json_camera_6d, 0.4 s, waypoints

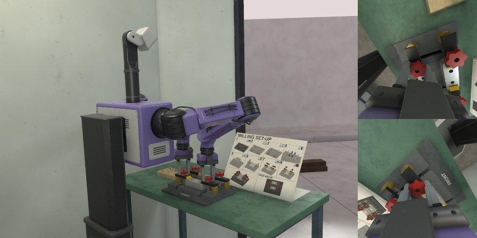R 142 290 1649, 3 99 13, -97 6 -23, 38. L 26 277 1772, 4 99 13, 97 -7 22, 38. Base. Camera 613, -4 -99 -13
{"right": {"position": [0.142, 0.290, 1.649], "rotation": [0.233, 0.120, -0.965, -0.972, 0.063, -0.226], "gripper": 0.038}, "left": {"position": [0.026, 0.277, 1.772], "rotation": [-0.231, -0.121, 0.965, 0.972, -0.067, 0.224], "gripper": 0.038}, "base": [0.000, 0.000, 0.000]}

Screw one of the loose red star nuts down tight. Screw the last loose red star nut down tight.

{"right": {"position": [0.142, 0.290, 1.649], "rotation": [0.023, 0.132, -0.991, -0.999, 0.036, -0.019], "gripper": 0.001}, "left": {"position": [0.026, 0.277, 1.772], "rotation": [-0.019, -0.132, 0.991, 0.999, -0.040, 0.014], "gripper": 0.028}, "base": [0.000, 0.000, 0.000]}
